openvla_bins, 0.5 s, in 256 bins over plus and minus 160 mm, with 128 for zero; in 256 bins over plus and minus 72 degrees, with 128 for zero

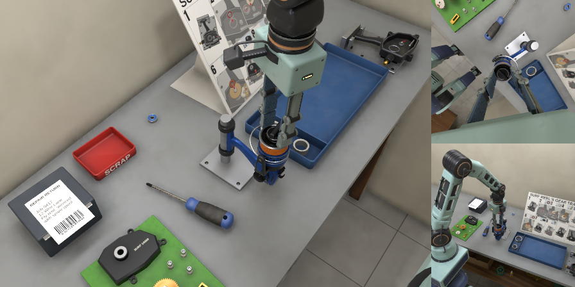R 104 -30 723, 1 62 78, -47 -69 55, 41. Base. Camera 746, -2 -62 -78

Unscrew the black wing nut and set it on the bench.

128 128 128 128 193 208 75 128 128 128
